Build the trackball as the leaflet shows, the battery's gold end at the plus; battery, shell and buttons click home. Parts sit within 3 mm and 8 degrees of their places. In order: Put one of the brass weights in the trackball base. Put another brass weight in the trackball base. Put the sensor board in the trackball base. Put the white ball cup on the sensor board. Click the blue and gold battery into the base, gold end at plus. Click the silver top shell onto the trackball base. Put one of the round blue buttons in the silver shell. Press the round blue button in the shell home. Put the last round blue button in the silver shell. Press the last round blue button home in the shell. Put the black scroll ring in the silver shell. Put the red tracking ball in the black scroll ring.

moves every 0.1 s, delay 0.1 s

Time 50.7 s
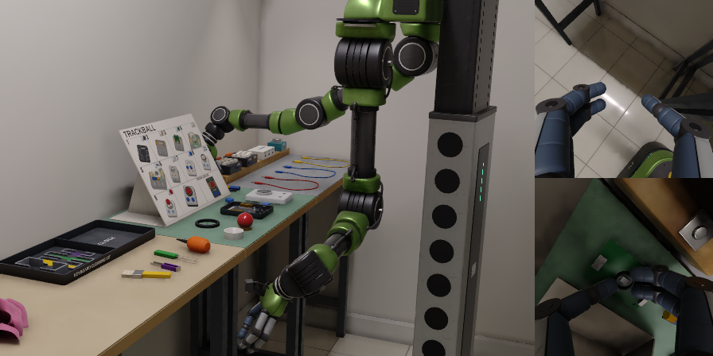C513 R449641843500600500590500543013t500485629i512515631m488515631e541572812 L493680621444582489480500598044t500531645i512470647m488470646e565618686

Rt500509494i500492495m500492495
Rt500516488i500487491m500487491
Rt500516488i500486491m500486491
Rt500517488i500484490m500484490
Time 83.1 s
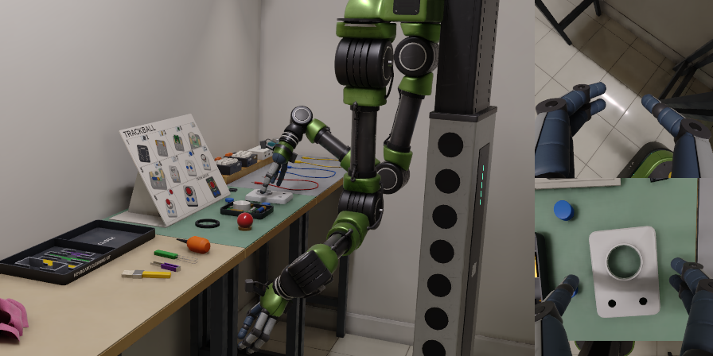C513 R506632805467594511531500595115t500433645i512565647m488565646e600617782 L493680621444582489480500598044t500531645i512470647m488470646e565618686

R501500500
hold
R501503500
R501508500
R501514500
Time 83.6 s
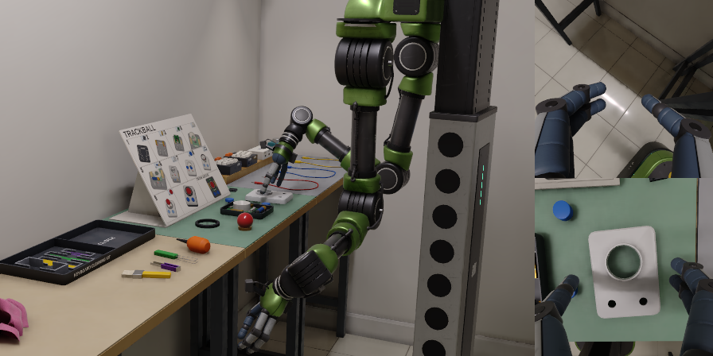C513 R506632805467594511532500595115t500433645i512565647m488565646e601617782 L493680621444582489480500598044t500531645i512470647m488470646e565618686

R501517500
R501516500
R501513500t500501500i500499500m500498500
R501509500t500509500i500491500m500490500
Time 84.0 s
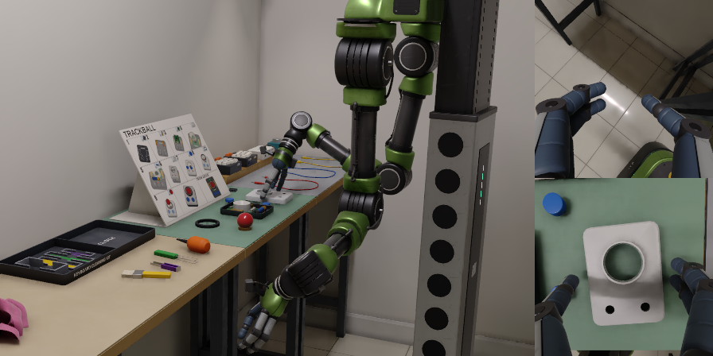C513 R506637805467594511532500595115t500433645i512565647m488565646e602617781 L493680621444582489480500598044t500531645i512470647m488470646e565618686

Rt500506501i500496501m500495501
Rt500521502i500484502m500484502
Rt500504500i500496500m500495500
Rt500498499i500502499m500499500
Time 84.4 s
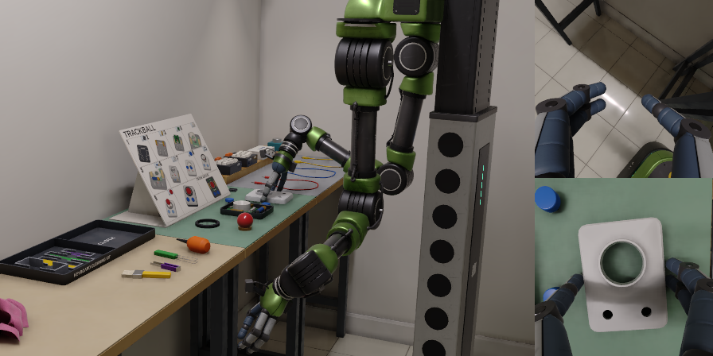C513 R506639805467594511532500595099t500442647i512558648m488559647e603617780 L493680621444582489480500598044t500531645i512470647m488470646e565618686

Rt500516500i500489501m500486501
R501500500t500535499i500475501m500474501
Rt500545494i500466499m500464499
Rt500540495i500469499m500466499
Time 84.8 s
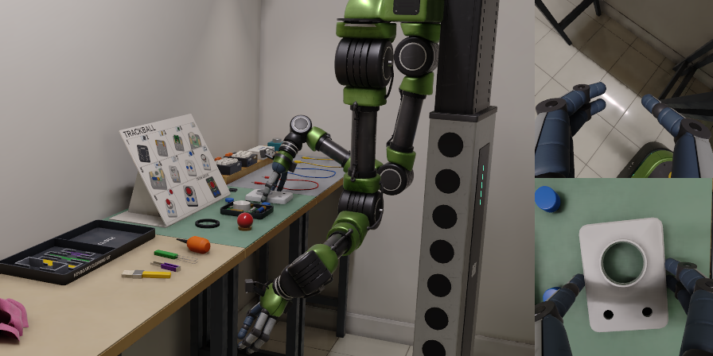C513 R506639805467594511532500595095t500445646i512556647m488558647e603617780 L493680621444582489480500598044t500531645i512470647m488470646e565618686

R501497499t500538495
R501490498t500533497i500473499m500469499
R499482489500500499500t500527499i500476500m500474500
R496472474500501499500t500522499i500481500m500478500
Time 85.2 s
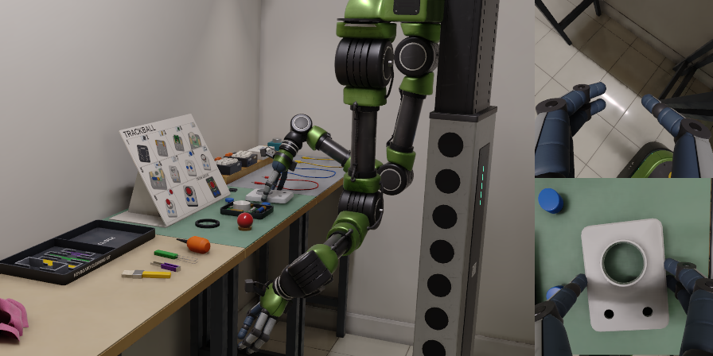C513 R506637804467594511532500595093t500446646i512556647m488558647e602617781 L493680621444582489480500598044t500531645i512470647m488470646e565618686

R493469458t500518500i500485500m500481500
R490472445500502500500t500516501i500486501m500483501
R488478438500502500500t500515501i500488500m500485501
R488484434500502500500t500513501i500491500m500487501
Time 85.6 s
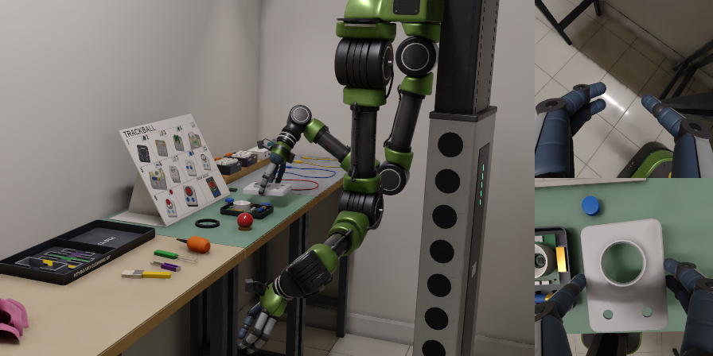C513 R503628789468594512534499594095t500444645i512555647m488558646e600617779 L493680621444582489480500598044t500531645i512470647m488470646e565618686

R488490433500502501500t500512501
R488495435499502501500
R490499442499502501500t500512501i500492501m500488501
R492502453
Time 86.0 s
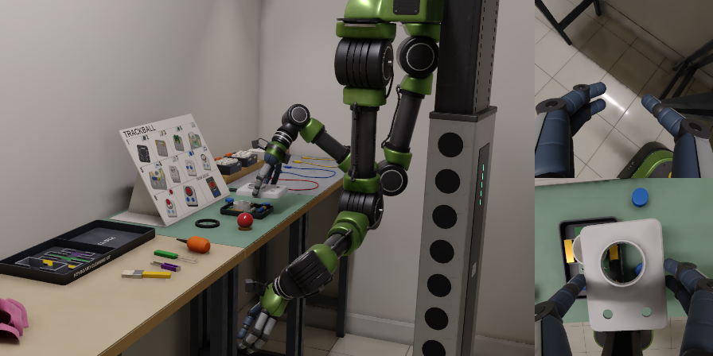C513 R500626770468594513536499593095t500444645i512555647m488558646e599617777 L493680621444582489480500598044t500531645i512470647m488470646e565618686

R495505467
R497506480
R499506489t500513501i500491501m500487501
hold
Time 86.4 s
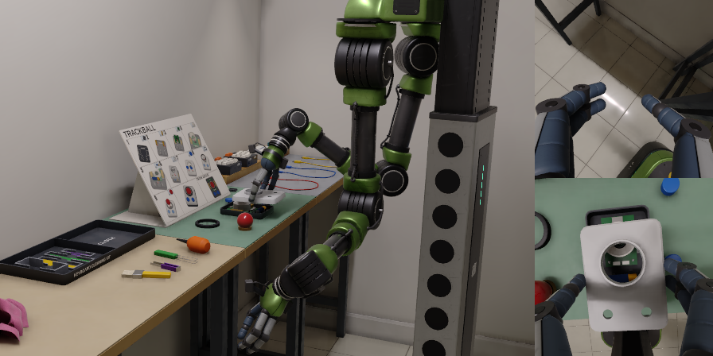C513 R498627759468594513537500593095t500444645i512556647m488558646e598617774 L493680621444582489480500598044t500531645i512470647m488470646e565618686

hold
hold
hold
R495500503500501501500t500514501
R489501506499501502500
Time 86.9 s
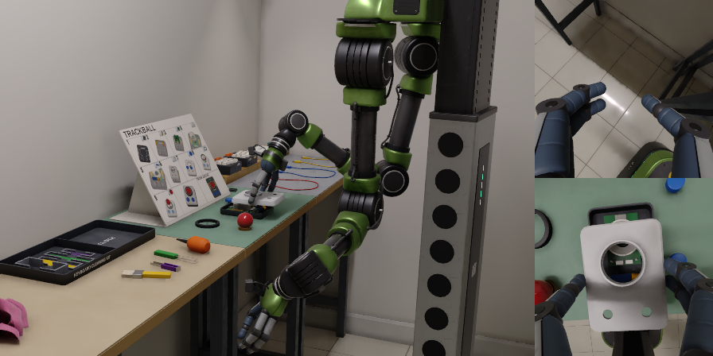C513 R498628759468594512537500593095t500444645i512556647m488558646e598617774 L493680621444582489480500598044t500531645i512470647m488470646e565618686

R481504510499501503500
R478508512499501503500
R482511509500500503500
R489514506
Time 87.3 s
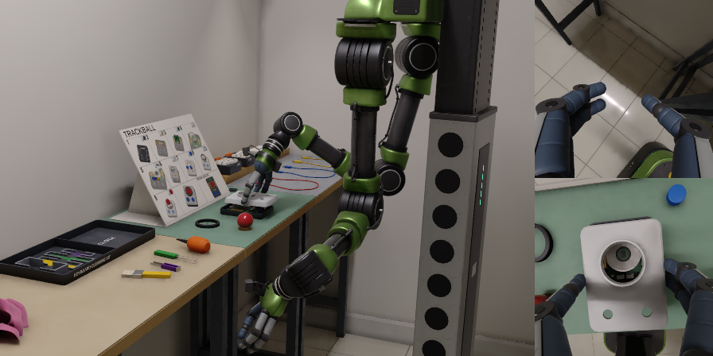C513 R491631762465593512538502593095t500444645i512556647m488558646e595616775 L493680621444582489480500598044t500531645i512470647m488470646e565618686

R496513502
R499510501t500510501i500493501m500490501
Rt500503500i500498500m500497500
R501503500t500499500i500501500m500501500
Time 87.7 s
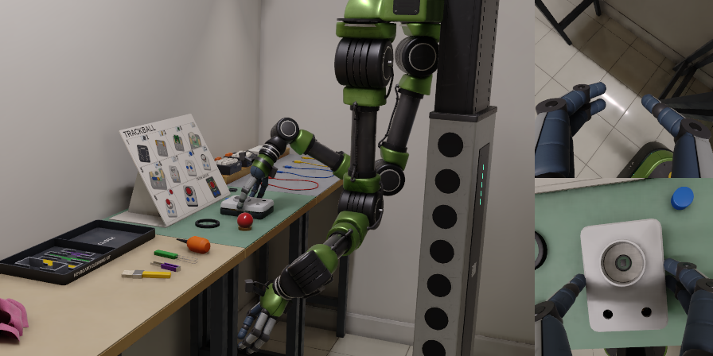C513 R489634762464593512537502593096t500444645i512556647m488558646e595616775 L493680621444582489480500598044t500531645i512470647m488470646e565618686

Rt500498500i500502500m500502500
Rt500497500i500503500m500503500
Rt500496500i500504500m500504500
Rt500495500i500504500
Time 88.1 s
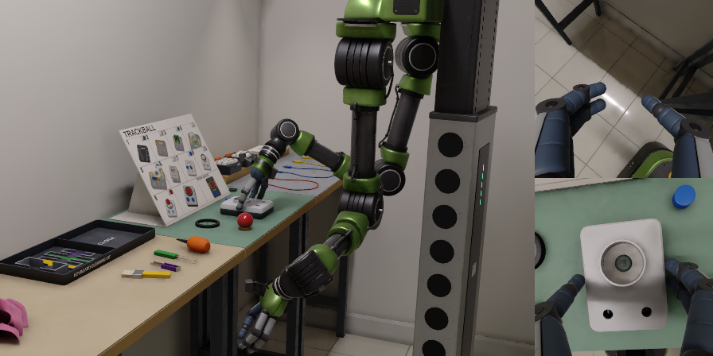C513 R489635762464593512537502593103t500440645i512559647m488561646e596616775 L493680621444582489480500598044t500531645i512470647m488470646e565618686

Rm500501500
hold
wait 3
R501493501
R501488501
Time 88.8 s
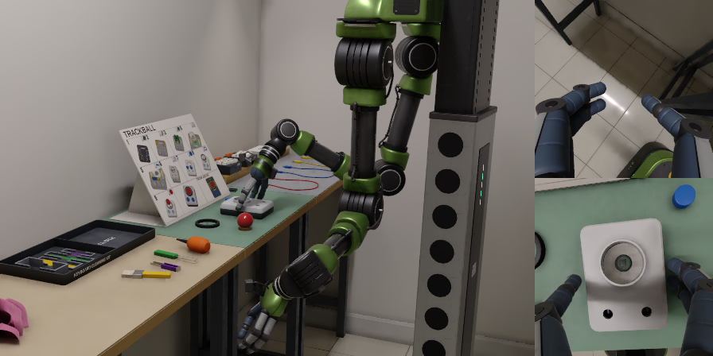C513 R489635762464593512537502593108t500437645i512562647m488562646e596616775 L493680621444582489480500598044t500531645i512470647m488470646e565618686

R501483501
R501482500499500499500t500505500i500497499m500495500
R501486500498500495500t500512500i500489499m500487500
R500492500496500490500t500512500i500489500m500487500
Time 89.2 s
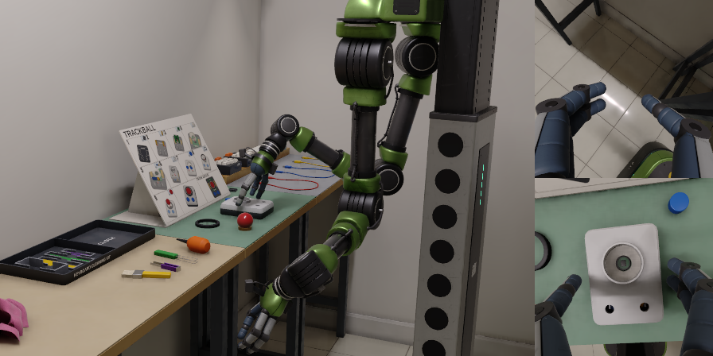C513 R489631762465593512537502593106t500438645i512561647m488561646e594616775 L493680621444582489480500598044t500531645i512470647m488470646e565618686

R498498500493500481500t500512500i500487500m500487500
R497501501491500475500t500512500i500487500m500488500
R497502501491500475500t500505500i500496500m500495500
R499502501493500479500t500519498i500486499m500485499
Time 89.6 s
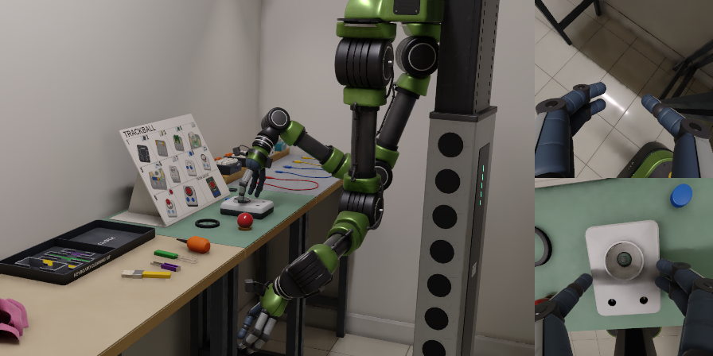C513 R489629762481598506538502593075t500453645i512546646m488545646e584613775 L493680621444582489480500598044t500531645i512470647m488470646e565618686

R500504501495500486500t500503500i500497500m500497500
R501506501t500518497i500485498m500486498
R502509501t500495501i500502501m500504501
R502511500i500504501
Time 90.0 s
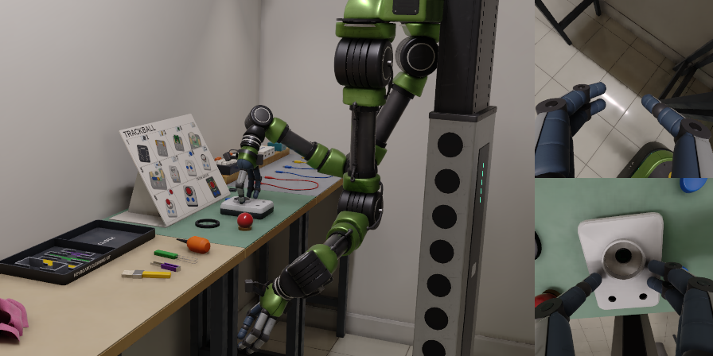C513 R489631762500600500538500593054t500465645i512536646m488535646e575610776 L493680621444582489480500598044t500531645i512470647m488470646e565618686

R501512500t500490501i500507501
R501515500t500492501i500508501m500508501
R502516501t500491500i500509501m500509501
Rt500490501i500510501m500510501
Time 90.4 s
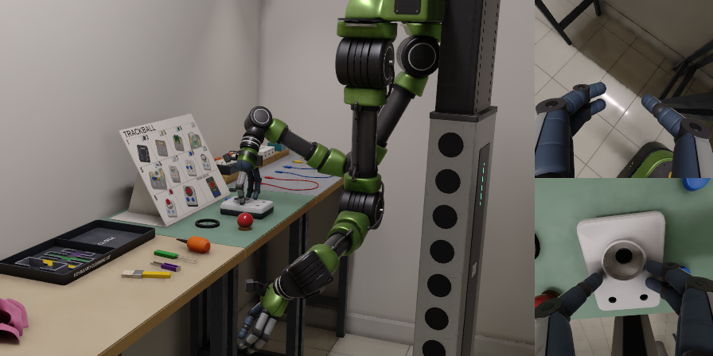C513 R489632762500600500538500593053t500464645i512535646m488535646e575609776 L493680621444582489480500598044t500531645i512470647m488470646e565617686

Rt500489501i500511502m500511502
Rt500489501i500512502m500512502
Rt500488501m500513502
Ri500513502m500514502
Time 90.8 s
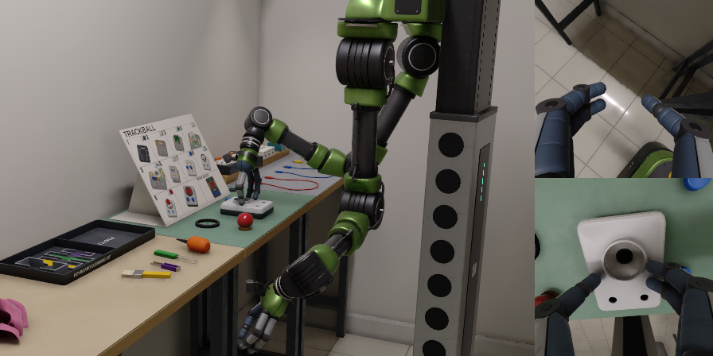C513 R489632762499600500538500593057t500461645i512536645m488535645e575610776 L493680620444582489480500598044t500531645i512470647m488470646e565618686

R502514502t500489501i500514502m500515502
R502508502i500515502m500515502
R502499503500500500500t500500501i500515502m500516502
R500488510502500503500t500506499i500500501m500500501
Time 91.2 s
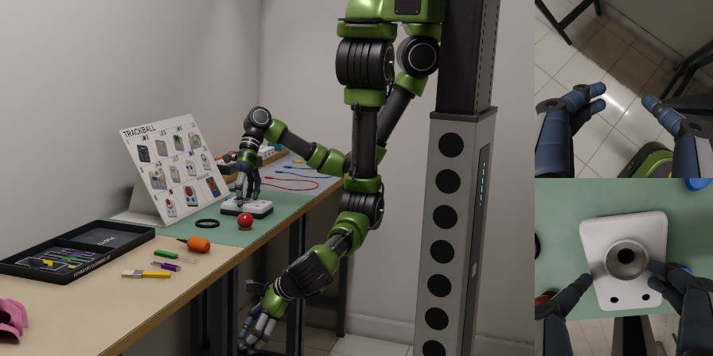C513 R488632761500600501538499593072t500451646i512540647m488540647e574609776 L493680620444582489480500598044t500531645i512470647m488470646e565618686

R497478518505501507500t500508499i500496500m500496500
R490473528511502514500t500507499i500490499m500490499
R484477537517504520500t500505500i500490499m500490499
R481487545521505523500t500505500i500495500m500495500
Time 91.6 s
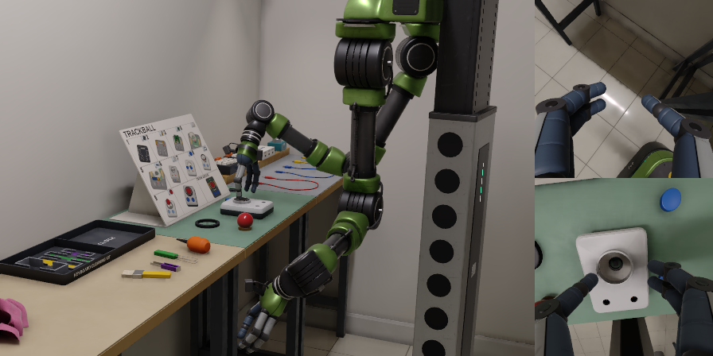C513 R486626768492599508539496592059t500459645i512536647m488536647e574610777 L493680621444582489480500598044t500531645i512470647m488470646e565618686

R479497549523505525500t500512500i500495500m500495500
R479507550523505524500t500512500i500495500m500495500
R480514547522505523500t500505500i500495500m500495500
R484519538519504519500t500504500i500495500m500495500
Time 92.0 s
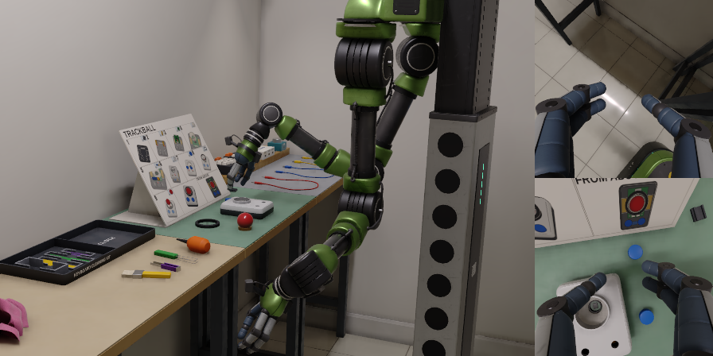C513 R478625783467589532547486587041t500471645i512529646m488530646e580612777 L493680621444582489480500598044t500531645i512470647m488470646e565618686

R489521527514503514500t500512497i500491498m500491498
R494519517509501509500t500502500i500498500m500498500
R498516509
hold
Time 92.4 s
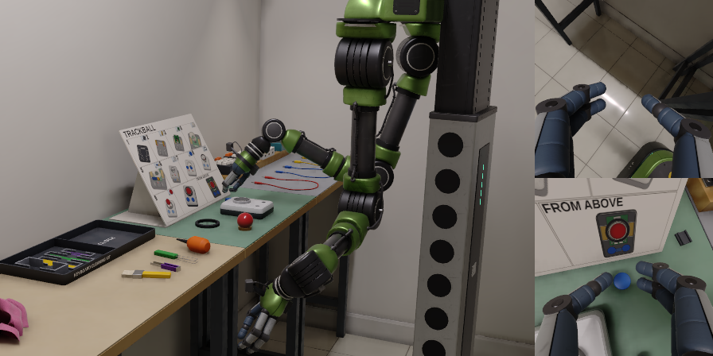C513 R474631792456578545552481583030t500476644i512523646m488524646e588614777 L493680621444582489480500598044t500531645i512470647m488470646e565618686

hold
R501502500
hold
hold
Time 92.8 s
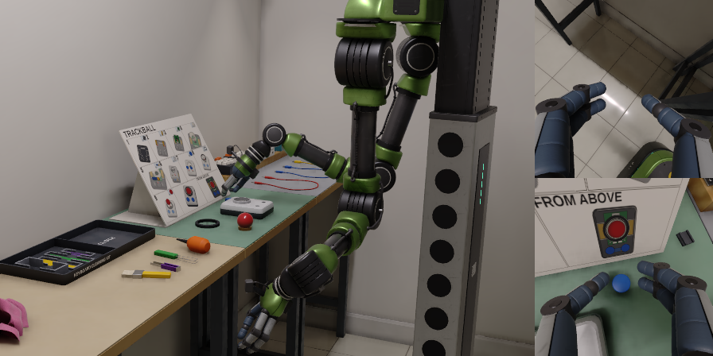C513 R474633793455577546552481583034t500473645i512525646m488525646e589615777 L493680621444582489480500598044t500531645i512470647m488470646e565618686

hold
R501504500
R501508499
R501513499
R501514499500500501500
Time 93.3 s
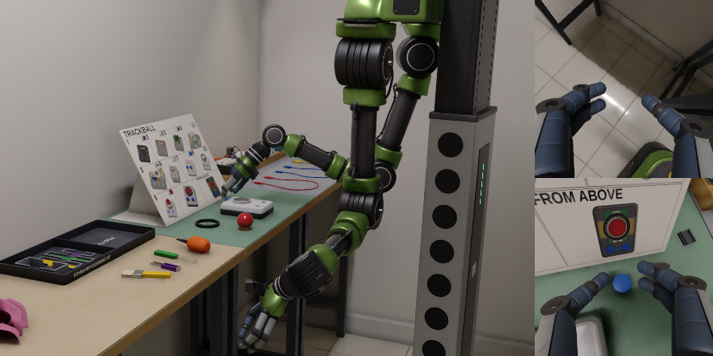C513 R473635792455577546552481583034t500473645i512525646m488525646e590615777 L493680621444582489480500598044t500531645i512470647m488470646e565618686

R501512500
R501509500t500504500i500496500m500496500
Rt500505500
R501503500i500496500m500496500
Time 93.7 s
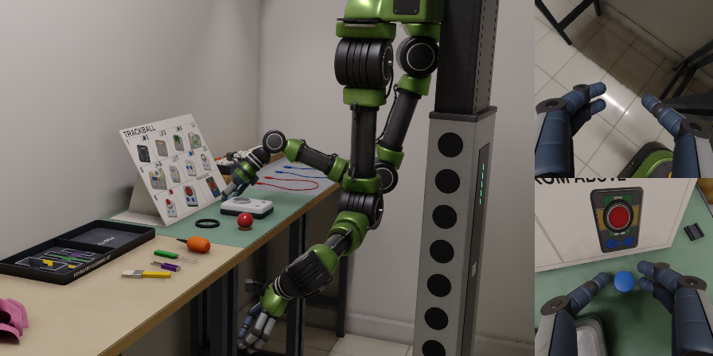C513 R473638792454576546552481583033t500474645i512524646m488525646e591615777 L493680621444582489480500598044t500531645i512470647m488470646e565618686

Rt500505500i500496500m500496500
Rt500508497i500494498m500494498
R501500500t500502500i500498500m500497500
Rt500509497i500494498m500492498
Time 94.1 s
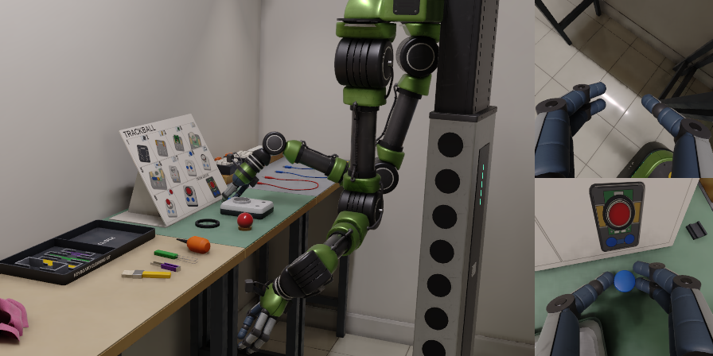C513 R473639792454576546552481583021t500481644i512518645m488520646e592615777 L493680621444582489480500598044t500531645i512470647m488470646e565618686

Rt500519492i500487495m500483494
Rt500524488i500483493m500479491
R501498500t500517493i500491497m500481493
R502490499t500511496i500498500m500481494
